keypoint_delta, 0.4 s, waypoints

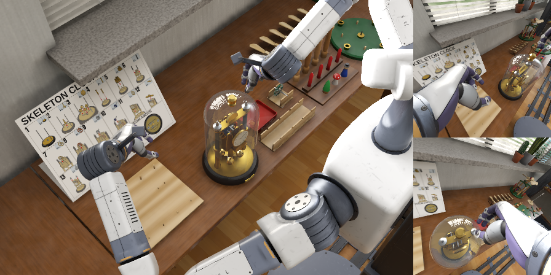R 94 948 867, -26 97 0, 1 0 100, 13, tips 15 33 124, 24 61 125, 6 61 125, -10 41 66, -21 39 60. L -164 959 667, 54 82 19, 34 0 -94, 21, tips 16 -22 124, 15 -72 126, 6 -43 74, -10 -40 66, -21 -39 59. Base. Camera 1322, -2 81 59, 100 2 0

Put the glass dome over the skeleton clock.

R500507500500501505500501496t501500500i500500500m500500500r500500500l500500500 L500500500t500500500i500500500m500500500r500500500l500500500 B500500500
